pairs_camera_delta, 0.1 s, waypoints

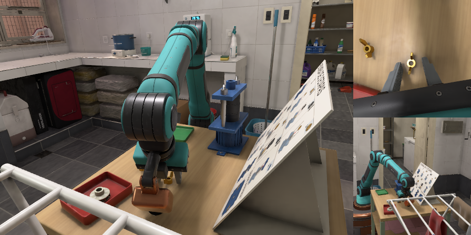R -20 147 588, 12 66 74, 98 2 -18, 40. Camera 1170, -5 -93 -36

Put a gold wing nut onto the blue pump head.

position x=-1 y=-12 z=-5 rotation rx=-0.3 ry=+0.0 rz=-0.1
